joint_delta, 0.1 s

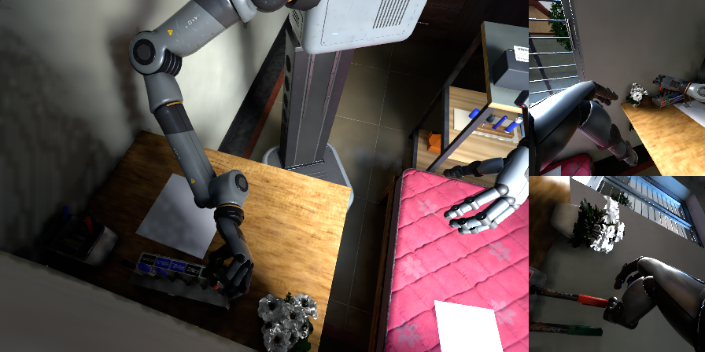R joints -2 68 -35 92 -76 -44 76, 580 -440 170, 69 -70 -18, 72 63 31, 9, tips 24 28 108, 25 63 109, 6 44 75, -13 40 66. L joints 60 74 -80 106 -34 21 151, 522 46 265, -21 -60 -77, -83 52 -18, 96, tips 17 13 122, 29 -106 123, 6 -107 125, -18 -107 121. Torso joints 682. Base. Camera 686 -356 754, -50 10 -86, 21 98 -1

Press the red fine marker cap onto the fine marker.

R478517517543525491472508t503491501i501506500m500500499r500500500 L499501501501500500499500 B500500500
